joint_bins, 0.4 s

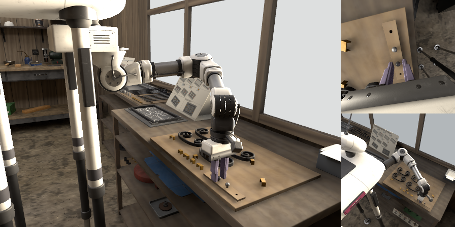R joints 10 97 102 112 88 76 -32, 439 -416 36, 0 -1 -100, -100 -1 0, 24. Torso joints 624. Base. Camera -26 -930 434, 47 84 -28, 87 -49 1

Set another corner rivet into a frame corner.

128 128 128 128 128 128 128 0 128 128 128 128
